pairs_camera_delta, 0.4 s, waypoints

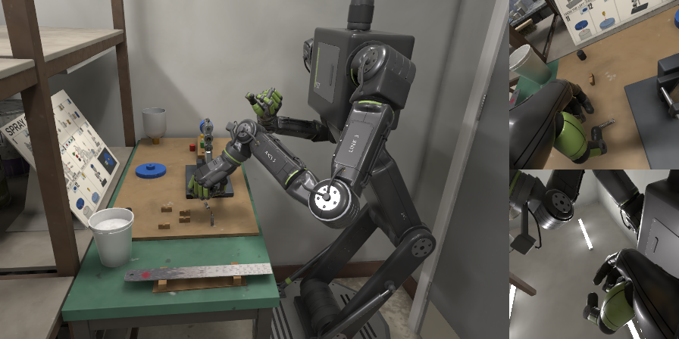R -4 -220 1075, -55 -50 -66, 65 23 -72, 5, tips 18 33 106, 18 62 108, 7 44 74, -10 40 66, -21 39 59. L -130 79 1031, -10 84 54, 92 -13 36, 11, tips 17 -28 107, 17 -65 108, 6 -43 74, -10 -40 66, -21 -39 60. Base. Camera 534, 4 -92 -40

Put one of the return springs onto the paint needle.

R: position x=+1 y=+0 z=-1 rotation rx=+0.2 ry=+0.1 rz=+0.1 grip=+1 thumb thumb_x=+1 thumb_y=+0 thumb_z=+0 index index_x=+0 index_y=+0 index_z=+0 middle middle_x=+0 middle_y=+0 middle_z=+0 little little_x=+0 little_y=+0 little_z=+0 | L: position x=+0 y=+6 z=+3 grip=-1 thumb thumb_x=+0 thumb_y=-1 thumb_z=+0 index index_x=+0 index_y=+1 index_z=+0 middle middle_x=+0 middle_y=+0 middle_z=+0 ring ring_x=+0 ring_y=+0 ring_z=-1 little little_x=+0 little_y=+0 little_z=-1 | base forward=+0 left=+1 turn_left=+0.0
